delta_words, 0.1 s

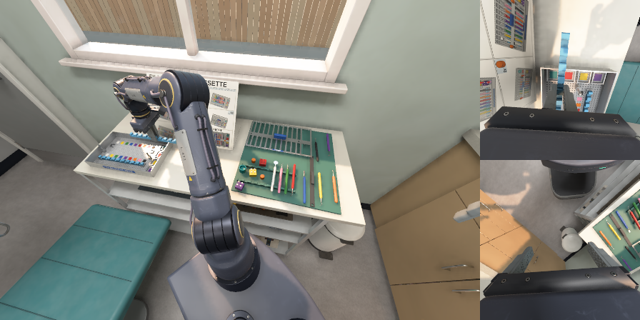R 450 312 68, 0 100 0, -62 0 78, 110. L -370 525 541, 0 100 -1, -21 0 -98, 11. Base. Head 52 52. Camera 621, 0 78 62, 100 0 0

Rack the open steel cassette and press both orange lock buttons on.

R right 0 tipaway 0 L left 63 away 5 ccw 1 close 5 B500500500
